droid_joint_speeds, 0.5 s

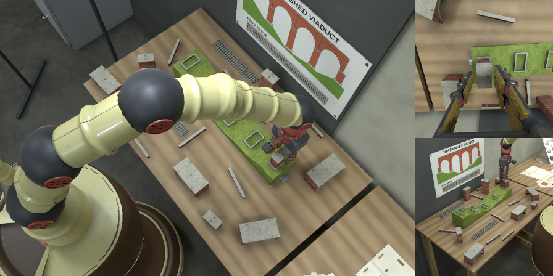R joints 21 30 25 80 0 45 -20, 638 -228 153, 0 0 -100, 1 100 0, 42. Torso joints 255. Base. Camera 223 -429 1298, 22 31 -93, 78 -63 -3

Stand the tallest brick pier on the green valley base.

[-0.09, 0.02, -0.12, -0.14, 0.00, 0.23, -0.11, 0.66, 0.000, 0.000, 0.000, 0.000]
